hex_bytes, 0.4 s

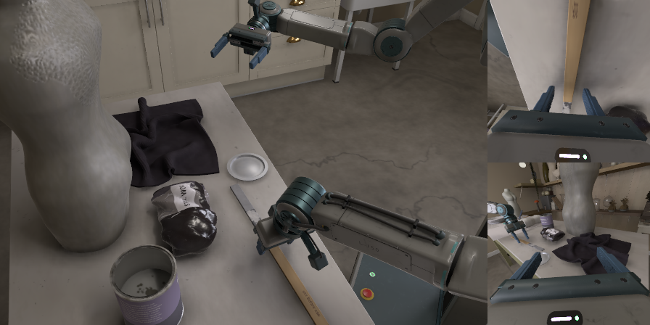R -25 585 1071, -48 18 -86, -87 0 49, 110. L 69 731 564, -15 93 33, -91 0 -42, 55. Camera 756, 0 67 74, 100 -1 0

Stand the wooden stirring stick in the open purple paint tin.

80080080080080080000081F7F883F8087FE800DD2
